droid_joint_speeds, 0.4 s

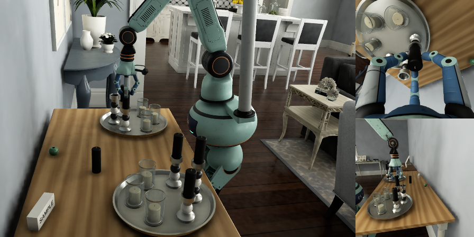R joints 1 11 122 0 39 -25, 377 -10 189, -1 -1 -100, 91 41 -1, 37, tips 0 -26 146, 23 13 146, -23 13 146. Torso joints 280. Base. Camera 488 1328 650, -24 -89 -39, -97 22 9

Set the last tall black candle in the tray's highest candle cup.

[0.00, -0.06, -0.02, 0.00, 0.07, 0.00, 0.70, 0.000, 0.000, 0.000, -0.002, -0.001, -0.001, 0.000, 0.000, 0.000, 0.000, 0.000, 0.000, 0.000]
